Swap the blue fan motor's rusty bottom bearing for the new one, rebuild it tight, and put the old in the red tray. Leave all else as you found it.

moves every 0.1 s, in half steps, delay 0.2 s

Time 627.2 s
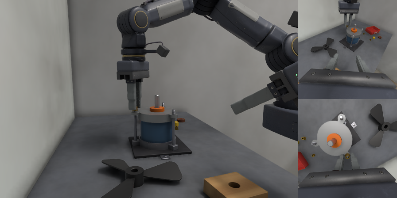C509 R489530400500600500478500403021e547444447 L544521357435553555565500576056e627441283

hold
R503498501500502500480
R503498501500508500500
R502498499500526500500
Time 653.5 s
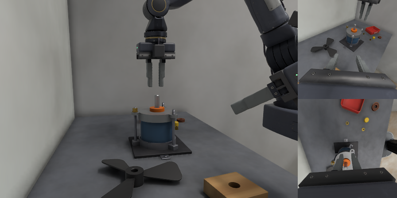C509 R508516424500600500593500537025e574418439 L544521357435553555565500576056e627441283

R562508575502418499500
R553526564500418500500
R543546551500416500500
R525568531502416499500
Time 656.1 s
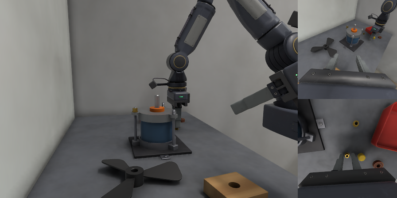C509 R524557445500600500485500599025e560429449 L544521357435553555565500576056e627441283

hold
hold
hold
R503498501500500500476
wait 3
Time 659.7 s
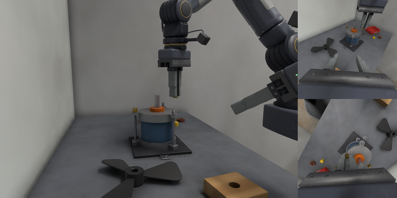C509 R517522403500600500457500410012e565425448 L544521357435553555565500576056e627441283

R497508469498458501500
R501514487498470501500
R500518496500476500500
hold
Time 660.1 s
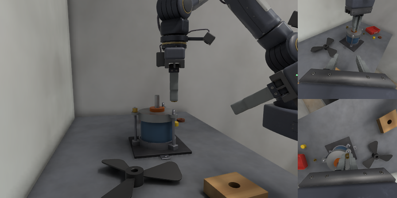C509 R516524392500600500498500400012e560428445 L544521357435553555565500576056e627441283

hold
R503498501
hold
R501500502
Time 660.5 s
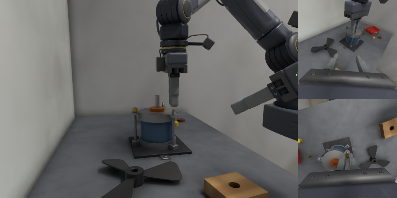C509 R515526391501600500506500400012e559429444 L544521357435553555565500576056e627441283

R501502502501498502500
R501506502
R502508499
R500508500
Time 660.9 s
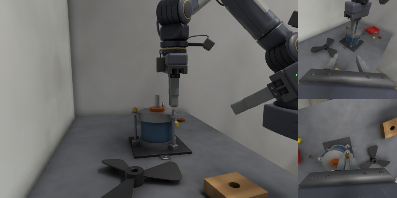C509 R515527392500600500507500400012e559429444 L544521357435553555565500576056e627441283

R500508500
R503508501
R503508501
R503508501
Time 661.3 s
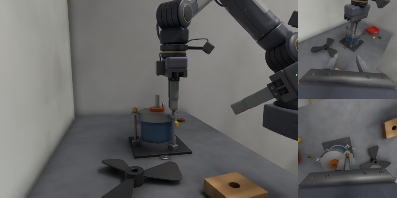C509 R515529392500600501507501400012e558430444 L544521357435553555565500576056e627441283

R503510501
R503508501
R503498501
hold
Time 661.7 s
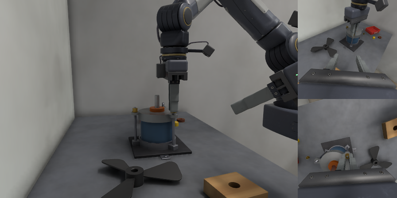C509 R515530392500600500507500400012e557431444 L545521357435553555565500576056e627441283

hold
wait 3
R503500501500504500500
R503500501500510500500
R503500501500526500500
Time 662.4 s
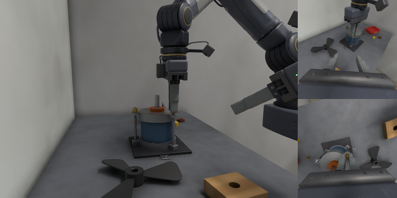C509 R515530392500600500506500400012e558430444 L544521357435553555565500576056e627441283

R504500500500546500500
R504500500500574500500
R504500500500596500500
R504500500500608500500
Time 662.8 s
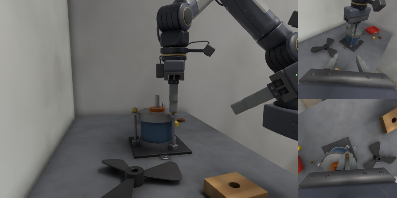C509 R515530392500600500479500402012e559429442 L544521357435553555565500576056e627441283

R504500500500610500500
R504500500500612500500
R503500501500610500500
R503500501500612500500
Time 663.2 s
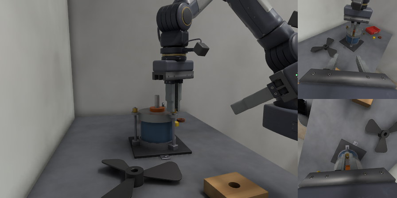C509 R515530392500600500415500447012e561427437 L544521357435553555565500576056e627441283

R503500501500612500500
R502500499500610500500
R502500499500612500500
R502500499500608500500
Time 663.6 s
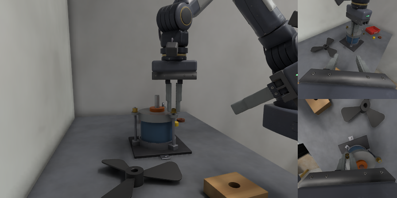C509 R515530392500600500404500529012e564424432 L544521357435553555565500576056e627441283

R502500499500608500500
R503500501500608500500
R503500501500610500500
R503500501500612500500
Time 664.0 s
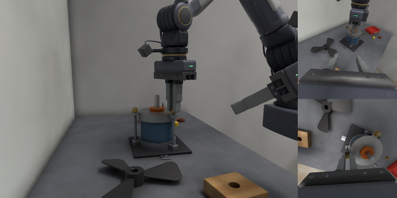C509 R516530392500600500456500590012e567423426 L544521357435553555565500576056e627441283

R501500502500608500500
R501500502500608500500
R501500502500610500500
R501500502500610500500
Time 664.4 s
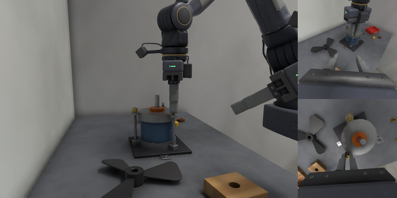C509 R516530391500600500537500593012e570422420 L544521357435553555565500576056e627441283

R501500502500610500500
R501500502500612500500
R501500502500610500500
R503500501500612500500
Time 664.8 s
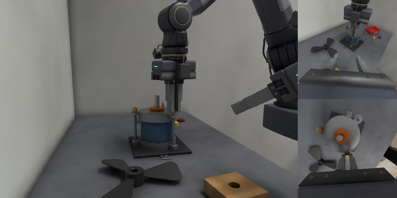C509 R515530391500600500594500535012e573422412 L544521357435553555565500576056e627441283

R503500503500602500500
R503500503500564500500
R503500503500522500500
hold
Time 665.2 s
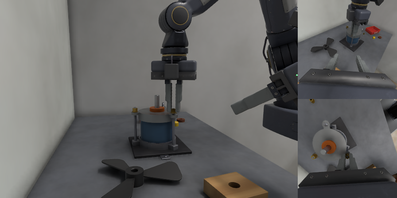C509 R515530391500600500591500459012e576423404 L544521357435553555565500576056e627441283

hold
R503498503500496500510
R503498503500490500509
R503498503500472500500
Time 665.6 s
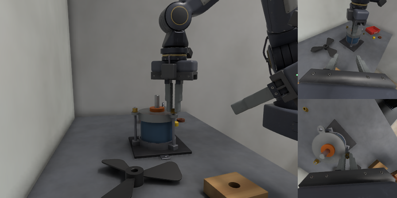C509 R515530391500600500589500455012e576423404 L544521357435553555565500576056e627441283

R503498503500452500500
R503498503500422500500
R501498502500400500500
R500498500500392500500
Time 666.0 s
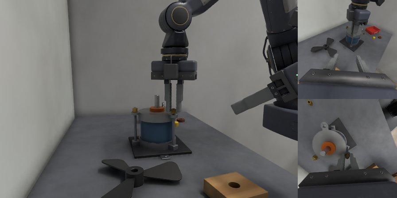C509 R516530392500600500598500481021e575422408 L545521357435553555565500576056e627441283

R502498499500390500500
R502498499500388500500
R503500501500388500500
R501500502500390500500
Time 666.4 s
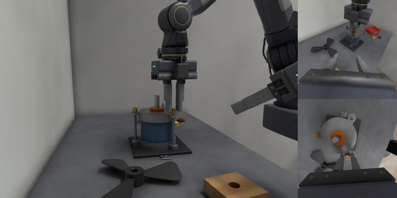C509 R516530392500600500581500558021e571422417 L544521357435553555565500576056e627441283

R501498502500390500500
R501498502500388500500
R503498501500390500500
R502498499500390500500
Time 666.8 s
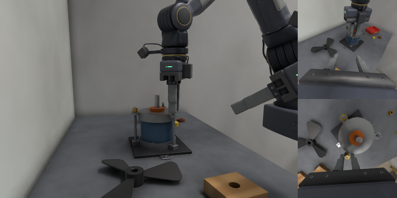C509 R515530392500600500511500599021e568422424 L544521357435553555565500576056e627441283

R502500499500390500500
R501500502500392500500
R503498501500388500500
R503498501500392500500
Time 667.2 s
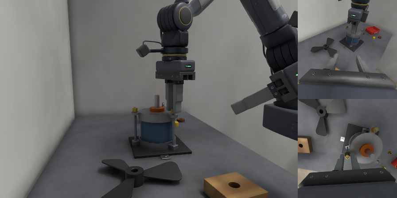C509 R515530392500600500433500574021e565424430 L544521357435553555565500576056e627441283

R503498501500390500500
R501498502500388500500
R501498502500390500500
R502500499500392500500
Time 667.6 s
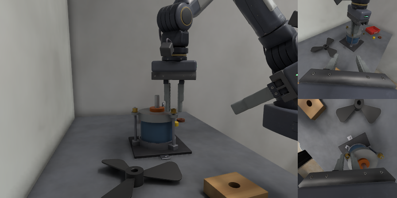C509 R516530392500600500400500500021e562426436 L544521357435553555565500576056e627441283

R502500499500392500500
R501498502500390500500
R501498502498388501500
R503500501498388501500
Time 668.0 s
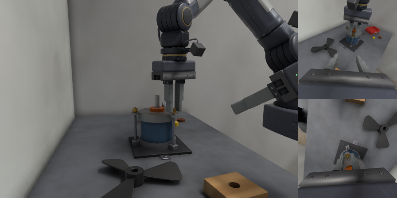C509 R515530392500600500432500427021e559428440 L544521357435553555565500576056e627441283

R503500501500396500500
R502498499500436500500
R502498499500480500500
hold
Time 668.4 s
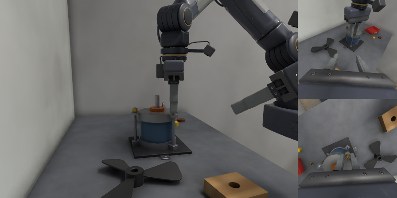C509 R515530392500600500503500400021e557431444 L544521357435553555565500576056e627441283

hold
R501500502500504500480
R501500502500508500500
R502498499500524500500
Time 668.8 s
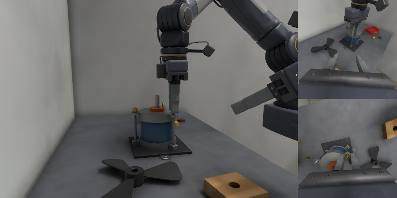C509 R515530392500600500506500400021e557431444 L544521357435553555565500576056e627441283

R502498499501546502500
R503498501501574502500
R503498501500598500500
R503498501500608500500
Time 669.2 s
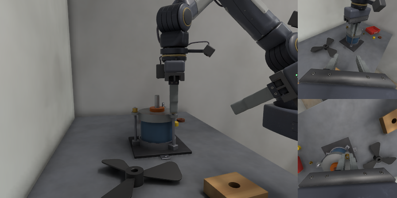C509 R515530392500600500480500402012e558430442 L544521357435553555565500576056e627441283

R503498501500610500500
R503498501500612500500
R503498501500610500500
R503498501500608500500
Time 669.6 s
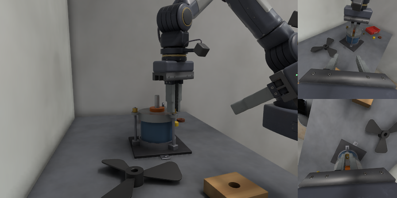C509 R515530392500600500415500448012e561427438 L544521357435553555565500576056e627441283

R503498501500608500500
R503498501500610500500
R503498501502610499500
R503498501502612499500
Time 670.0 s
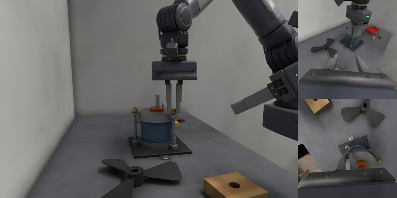C509 R515530392500600500404500527012e563425433 L544521357435553555565500576056e627441283

R503498501500610500500
R503498501500610500500
R503498501502612499500
R503498501500610500500
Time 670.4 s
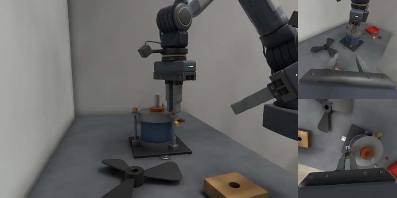C509 R515530392500600500456500590012e566423427 L544521357435553555565500576056e627441283

R503498501500610500500
R503498501502612499500
R503498501500610500500
R503498501500610500500
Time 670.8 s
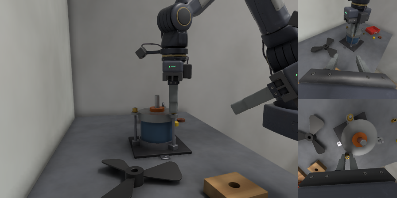C509 R515530392500600500538500593012e569422420 L544521357435553555565500576056e627441283

R503498501502608499500
R503498501500610500500
R503498501500612500500
R503498501500610500500
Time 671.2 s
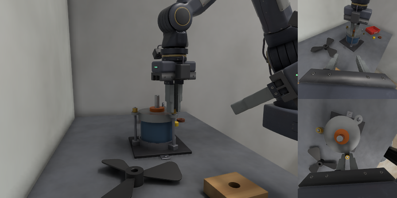C509 R515530392500600500594500535012e573422412 L544521357435553555565500576056e627441283

R503498501500602500500
R503498501499562498500
R503498501499520498500
hold
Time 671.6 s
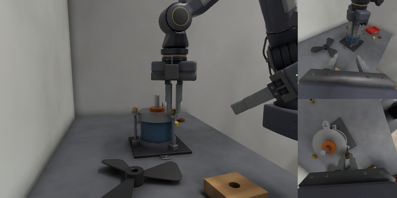C509 R515531392500600500591500459012e576423405 L544521357435553555565500576056e627441283

R503498501500500500500
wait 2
R503498501500496500510
R503498501500490500508
R503498501500474500500
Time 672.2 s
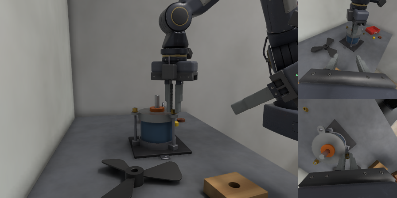C509 R515531392500600500590500456012e576423405 L544521357435553555565500576056e627441283

R503498501500454500500
R503498501499426498500
R501498502500402500500
R501498502500392500500
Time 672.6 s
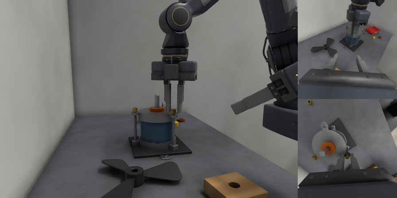C509 R516530392500600500598500481020e574422409 L544521357435553555565500576056e627441283

R503498501500390500500
R500498500500390500500
R501498502500388500500
R501498502500392500500
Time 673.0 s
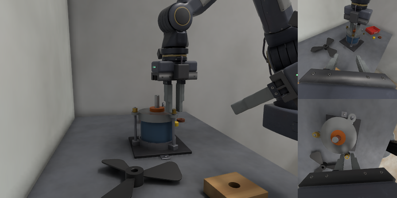C509 R516530392500600500581500559020e571422417 L544521357435553555565500576056e627441283

R503500501500392500500
R503500501500388500500
R503498501500390500500
R501498502500390500500
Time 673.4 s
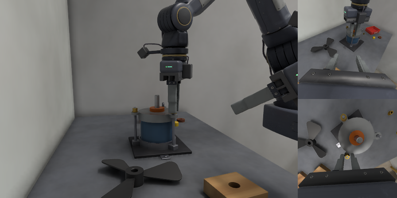C509 R516530392500600500511500599020e568422424 L544521357435553555565500576056e627441283

R500498500500390500500
R502498499500388500500
R503500501500388500500
R503500501500390500500
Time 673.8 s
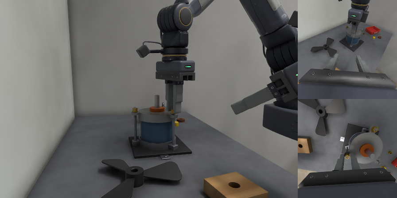C509 R515530392500600500434500575020e565424430 L544521357435553555565500576056e627441283

R501498502500390500500
R503498501500392500500
R503498501500392500500
R502498499500388500500
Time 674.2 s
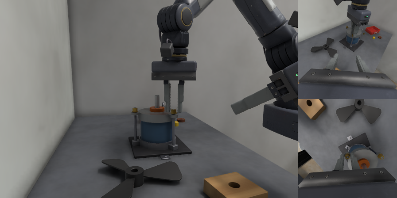C509 R515530392500600500400500501020e562426436 L544521357435553555565500576056e627441283

R500500500500388500500
R503500501500390500500
R503498501500390500500
R502498499500390500500
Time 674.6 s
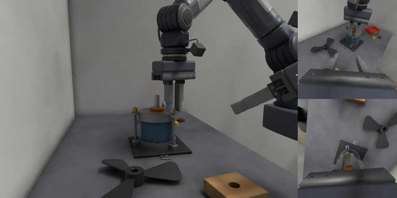C509 R515530392500600500433500426020e559429441 L544521357435553555565500576056e627441283

R500500500500400500500
R500500500498436501500
R503498501498476501500
hold
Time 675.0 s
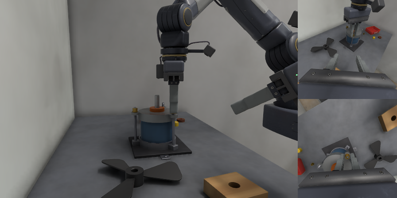C509 R515531392500600500502500400020e557431445 L544521357435553555565500576056e627441283

hold
R503498501500504500480
R503498501500510500500
R500500500500526500500
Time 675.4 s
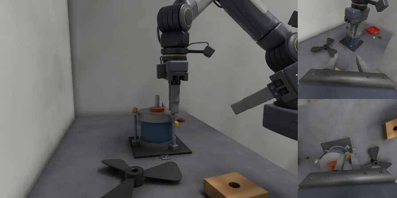C509 R515530392500600500507500400020e557431445 L544521357435553555565500576056e627441283

R500500500500546500500
R502498499500574500500
R503498501500598500500
R503498501500610500500
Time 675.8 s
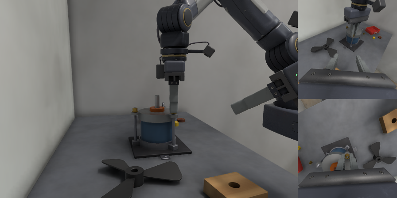C509 R515530392500600500480500402013e558430443 L544521357435553555565500576056e627441283

R503498501502608499500
R503498501502610499500
R503498501500612500500
R503498501500610500500
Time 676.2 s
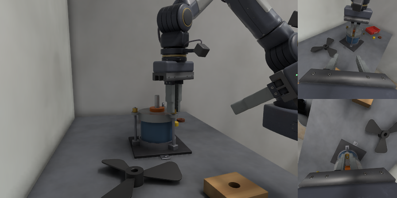C509 R515530392500600500415500447013e561427438 L544521357435553555565500576056e627441283

R503498501500608500500
R503498501500608500500
R503498501500610500500
R503498501500612500500
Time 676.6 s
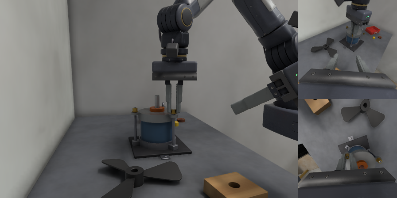C509 R515531392500600500404500527013e563425433 L544521357435553555565500576056e627441283

R503498501499610498500
R503498501500612500500
R503498501500608500500
R503498501500608500500
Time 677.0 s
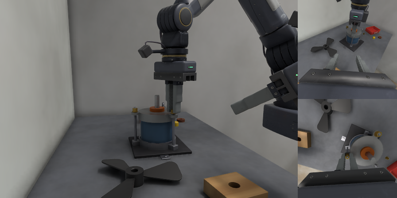C509 R515531392500600500457500590013e566423427 L544521357435553555565500576056e627441283

R503498501500610500500
R503498501500610500500
R503498501500608500500
R503498501500610500500
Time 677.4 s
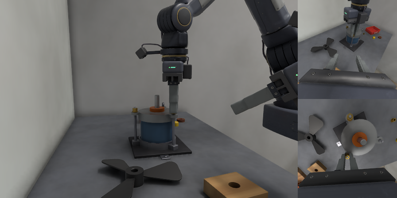C509 R515531392500600500538500593013e569422420 L544521357435553555565500576056e627441283

R503498501500608500500
R503498501500610500500e517502455
R503498501500610500500
R503498501500608500500
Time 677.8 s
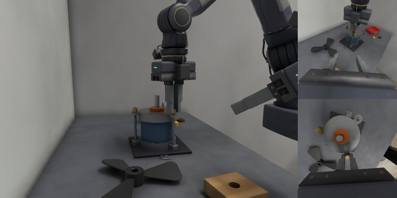C509 R515531392500600500594500534013e573422412 L544521357435553555565500576056e627441283

R503498501500602500500
R503498501500564500500
hold
hold
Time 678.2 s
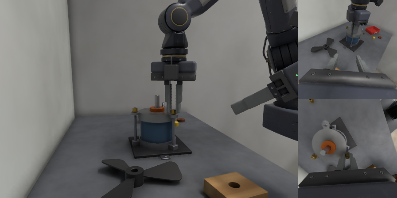C509 R515531392500600500591500459013e576423404 L544521357435553555565500576056e627441283

R503498501500500500500
hold
R503498501500500500510
R503498501500496500508
R503498501500490500500
R503498501500474500500
